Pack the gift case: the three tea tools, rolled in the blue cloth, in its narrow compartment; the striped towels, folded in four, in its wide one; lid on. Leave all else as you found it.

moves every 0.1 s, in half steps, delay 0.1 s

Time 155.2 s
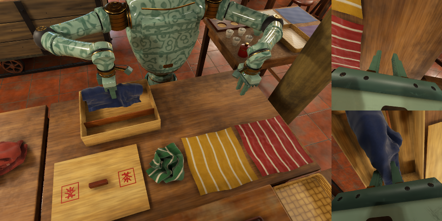C553 R443667391500600500524500403020e379620424 L590673403500600500473500596028e628624464

R500540491
R500540491
R502540492
R501538489
R503526481
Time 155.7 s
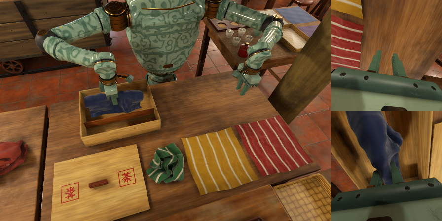C553 R443678390500600500523500403020e380623424 L590673403500600500473500596028e628624464

R507514472
R509510469
R507508470
R507508470
R508508471
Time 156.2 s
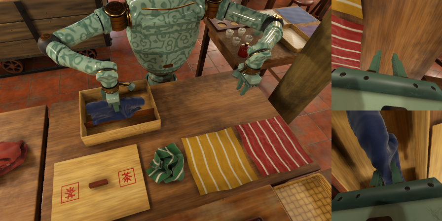C553 R445683385500600500523500403020e382626420 L590673403500600500473500596028e628624464

R506508474
R506510476
R505510478
R506508479
R506508480
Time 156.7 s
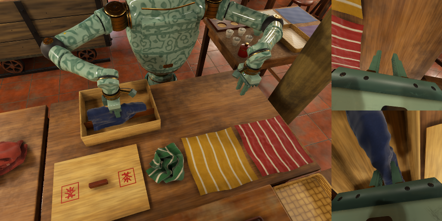C553 R446686379500600500523500403020e385628417 L590673403500600500473500596028e628624464

R504508479
R503504486
R502500492
hold
hold
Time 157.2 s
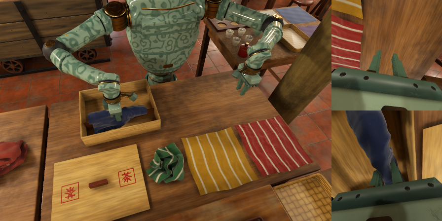C553 R447688375500600500523500403020e387629415 L590673403500600500473500596028e628624464

hold
hold
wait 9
R501500494
R501506494
R501508494
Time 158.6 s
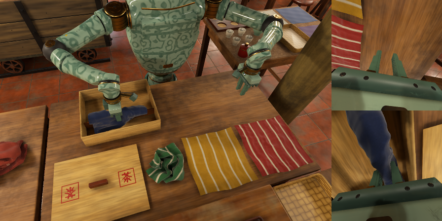C553 R447689375500600500523500403020e387629415 L590673403500600500473500596028e628624464

R501506494
R501506494
R501508494
R501508494
R501508494
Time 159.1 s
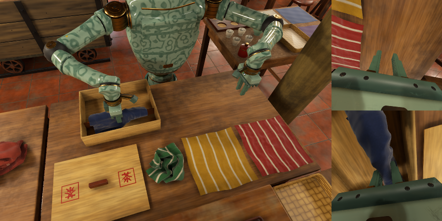C553 R448691375500600500523500403020e388630415 L590673403500600500473500596028e628624464

R502508492
R502508492
R501506494
R501506494
R501508494
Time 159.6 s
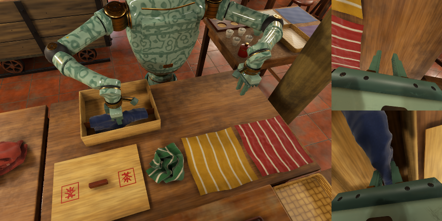C553 R448694374500600500523500403020e388631415 L590673403500600500473500596028e628624464

R502508492
R502508492
R502508492
R501506494
R501506494
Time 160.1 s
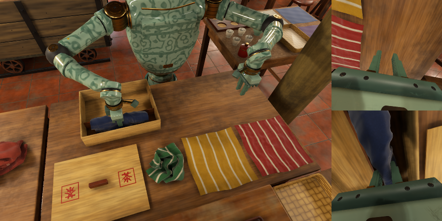C553 R448697374500600500523500403020e389632414 L590673403500600500473500596028e628624464

R502508492
R500508491
R499508493
R501508494
R502506492
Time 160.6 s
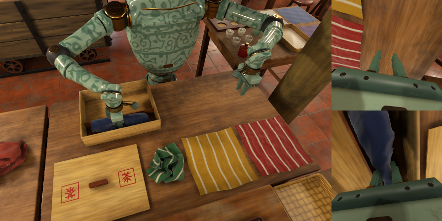C553 R448699373500600500523500403020e389634414 L590673403500600500473500596028e628624464

R502506492
R501508494
R501508494
R503506495
R502506496
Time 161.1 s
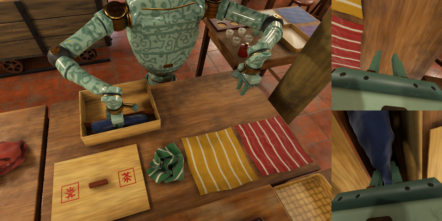C553 R448702372500600500523500403020e390635414 L590673403500600500473500596028e628624464

R500508496
R500508496
R500506496
R500506496
hold
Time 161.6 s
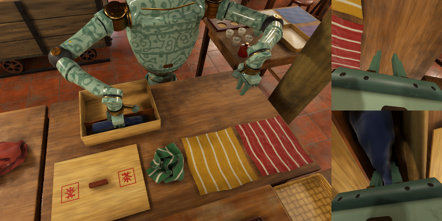C553 R448704372501600500523500403020e390636414 L590673403500600500473500596028e628624464

R500500500500500500500
R499500497500502500500
hold
hold
hold
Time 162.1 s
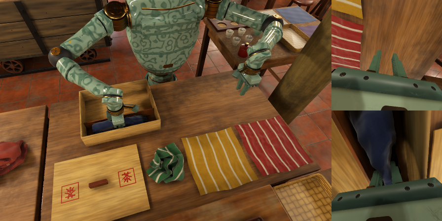C553 R448704373501600500524500403020e390636414 L590673403500600500473500596028e628624464

hold
R500500496
hold
hold
hold
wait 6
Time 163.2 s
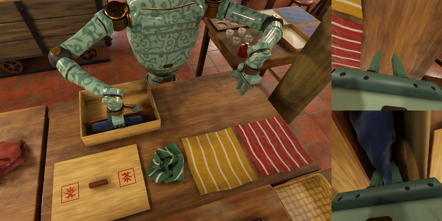C553 R448704373501600500524500403020e390636414 L590673403500600500473500596028e628624464

hold
hold
hold
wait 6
R499500493497506501510
R499498493497506501513
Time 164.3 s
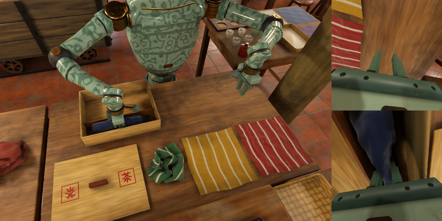C553 R448704373500600500524500403020e390636414 L590673403500600500473500596028e628624464

hold
R501498498500504500507
R500496500
R499496502
hold
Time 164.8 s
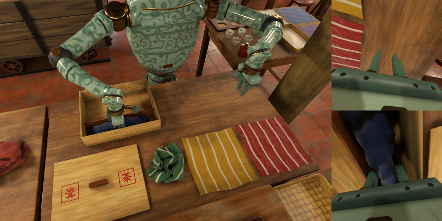C553 R448704372500600499521499402040e390636414 L590673403500600500473500596028e628624464

hold
hold
R500490500500498500500
R500482500501496498500
R500478500501496498500
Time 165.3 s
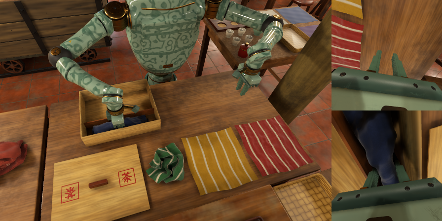C553 R448702372500600499522499403040e390635414 L590673403500600500473500596028e628624464

R499478502500496500503
R500478500
R502480501500496500500
R502480501502496501500
R500478500
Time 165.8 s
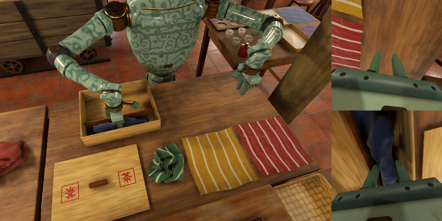C553 R448697372501600499525499403043e390633414 L590673403500600500473500596028e628624464

R500474500500498500500
R499468502
R499466502
R500466500
R499466502
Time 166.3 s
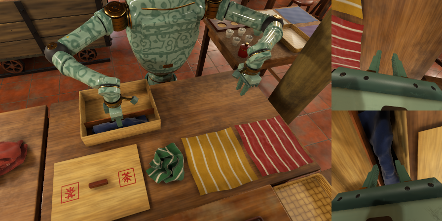C553 R448689371500600500527500404043e389630414 L590673403500600500473500596028e628624464

R499464502
R499460497
R496454494
R497450492
R496450491
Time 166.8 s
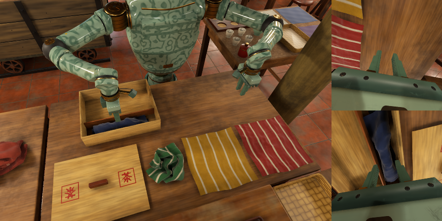C553 R448679371500600500527500404043e389626413 L590673403500600500473500596028e628624464

R496450494
R496454494
R497472496
hold
hold
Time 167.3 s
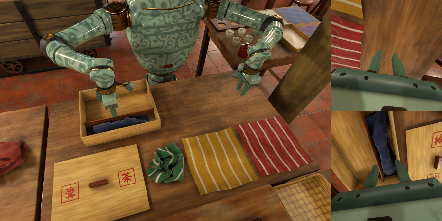C553 R447667369500600500527500404043e390621412 L590673403500600500473500596028e628624464

R500500500
hold
R520500501501500498500 L498502495
R553504498502500496500 L494506486
R577506494501500494496 L491510478
R583508495501500494500 L493512474
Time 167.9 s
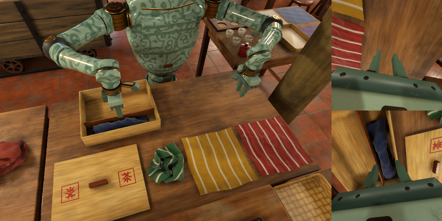C553 R455668368502600501527500404042e393621409 L589674401500600500473500596028e627624463

R585508496501500494500 L490510475
R582506497501500494500 L489508477
R582506497501500494495 L492510476
R581506494501500494500 L492510476
R581506494501500494500 L492510476
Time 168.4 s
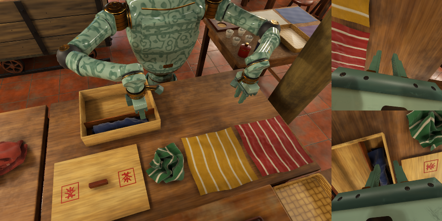C553 R478670367507600502527500404034e408623399 L587678393500600501473499596028e623626456

R582506497501500494500 L489510477
R582506497501500494496 L489510477498500499503
R581506496501500494500 L492510476
R576516492500500491500 L488516471
R565532482500500491500 L484524465
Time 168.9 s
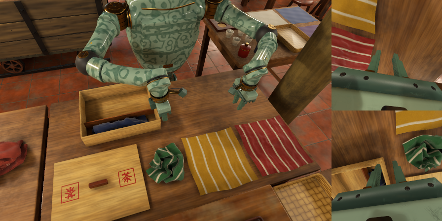C553 R499672366512599504527501404030e426625393 L585681387500600500474500596031e618629451

R557544475501500494500 L481530459
R556546475501500494500 L479532458
R556546475500500491500 L481532459
R555546476500500491500 L481532459
R556546475499500493500 L479532458
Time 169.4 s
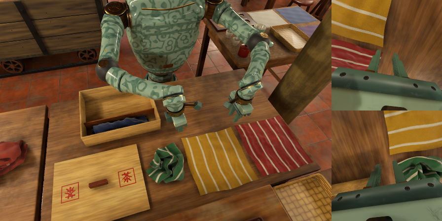C553 R516683360519598506527501404030e443633392 L580689376500600501473499596031e608633442

R557546473499502493500 L479532458
R544542480 L485530468
R522534487499500497500 L491524482
R508526493 L497518492
R505524496 L496518494
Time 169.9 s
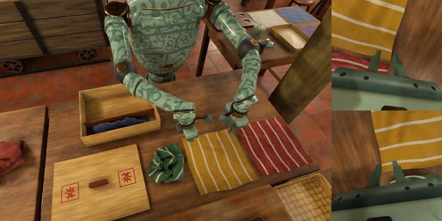C553 R529696354523597508527501404030e459639396 L576698366500600501474500596031e596637435

R505526494 L496520494
R507526495 L499520493
R505520498 L498514495
hold
hold
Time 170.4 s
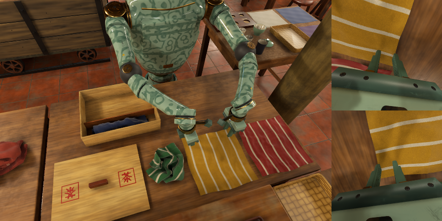C553 R531703353524597507527501404030e464641397 L576703364500600500474500596031e592640434

hold
R498506499497500501500 L501508498
R496514498 L502514496
R498510499 L500510500
hold
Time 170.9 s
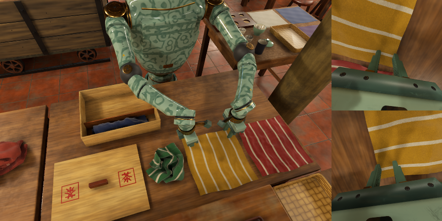C553 R530704353523597506527500404030e464642398 L576705364500600500473500596031e591641434

hold
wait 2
R499500502 L500500500
R499502502 L500502500
hold
R502502501 L499502502
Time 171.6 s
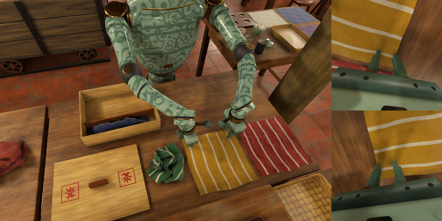C553 R530705353523597506527500404030e464642398 L576706364500600500474500596031e591641434

L499502502
R501502503 L499502502500500500497
R498502508 L499502506
R497502514 L495502513
R494502520 L494502521
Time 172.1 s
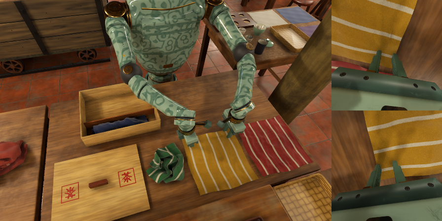C553 R530706353523597506527500404030e464643398 L576706364500600500474500596028e591641434

R493502528 L494502529
R491502536 L493502537
R491502540 L490502542500500500503
R489502544 L489502544
R489502544 L489502544502500501497
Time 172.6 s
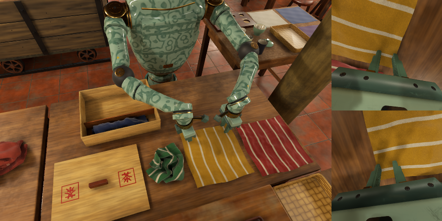C553 R528706361523597506526499404030e455646397 L573706372500600499474501596030e599643439

R487502543 L489502544
R487502543 L489502544
R489502544 L488502546500500500503
R489502544 L489502544
R489502544 L491504545
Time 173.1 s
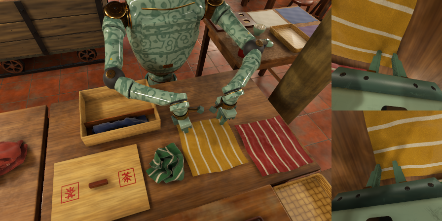C553 R525705371523597505526499404030e445648397 L571706382500600499474501596027e607643445

R489502544 L490504546
R488502546 L488504546
R489502544 L489502544
R490502542 L489504544
R489502544 L491504545
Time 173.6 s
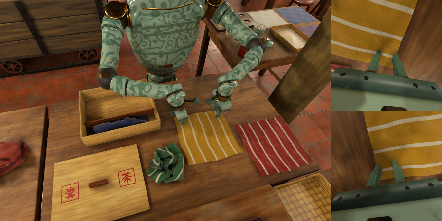C553 R522705383523597506526499404030e439649397 L567706394500600499474501596030e613644450

R489502544 L490502546
R487502543 L489502544
R489502544 L489502544
R489502544 L489502544
R490502537 L492502538
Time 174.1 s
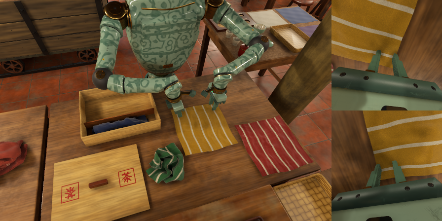C553 R519705394523597506526499404030e434650398 L564706405500600499474501596030e617643455

R491502531 L493502532
R494502524 L494502524
R496502516 L495504518
R497502510
L500502504
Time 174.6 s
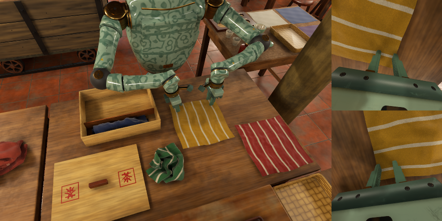C553 R517705403523597506526499404030e431650398 L562706414500600499474501596030e619643457

hold
hold
R500490496500500504500 L503488499
R498476490498500508500 L505476494502498501500
R499470488498500508500 L505468489
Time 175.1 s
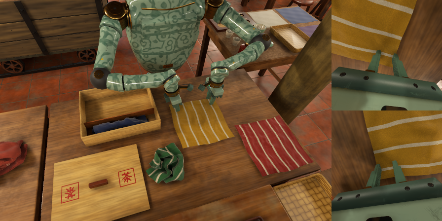C553 R516704403522597506527500404030e432649398 L562705414500600500474500596030e619643457

R500470487498500508500 L506466488
R503470472497500510500 L510470476
R506472458497500510503 L515474463500500500503
R508474453497500510500 L516474456
R507472452496500512500 L516472456
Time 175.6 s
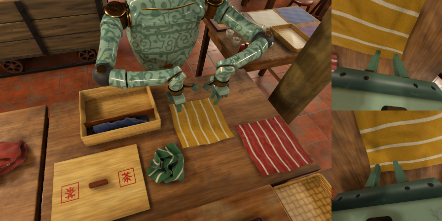C553 R517696395513599504527500404033e437641395 L565696407500600500473499596033e619638455

R506472454496500512500 L515474458
R506474454497500510503 L516474456
R506474454497500510500 L518474455
R505474455496500512500 L516476461500500500503
R505484473 L509484478
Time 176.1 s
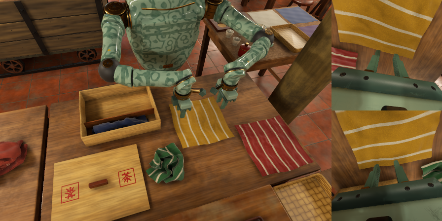C553 R519689382502600501527501404036e446633393 L570689395499600501473499596034e616634450

R501494494 L502494492
hold
hold
hold
hold
hold
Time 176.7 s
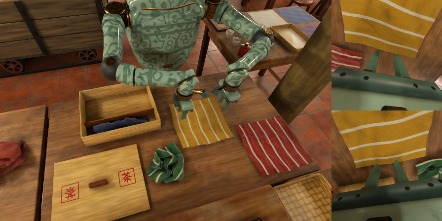C553 R520688379500600500527500404036e448631392 L571688392499600501473499596036e615633449

R500518500 L496516498
R501534498 L494532495498500499500
R499540497 L493538492
R499540497 L493538492
R500538500 L492538494
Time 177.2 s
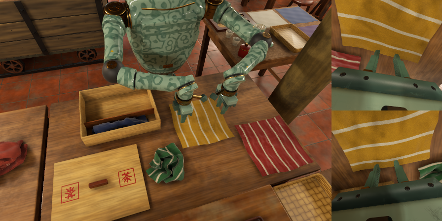C553 R520695379500600501527501404036e449635393 L570695391500600500473500596036e614636448

R501538498 L494538495
R501540498 L492538494498502499500
R500534500497500501500 L492536494
R498520499 L495520497
hold
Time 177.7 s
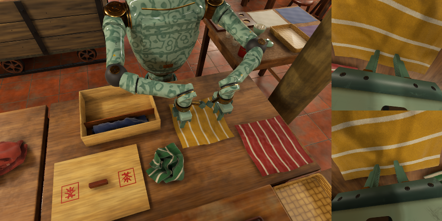C553 R520705378499600500527500404036e450641395 L568705389500600500474500596036e610642447

L500498500
hold
R499500502
R499502502 L499502502
L499504502
R500504500 L499504502
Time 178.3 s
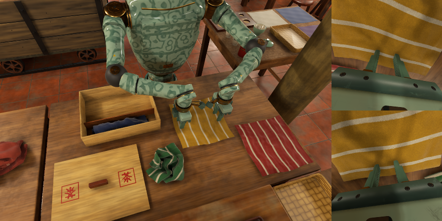C553 R520706378500600500527500404036e450642395 L568706389500600500474501596036e610643447

R500504500 L500504500
R499504502
R500506500500502500493 L499506502500500500493
hold
R500504500500500500500 L500504500
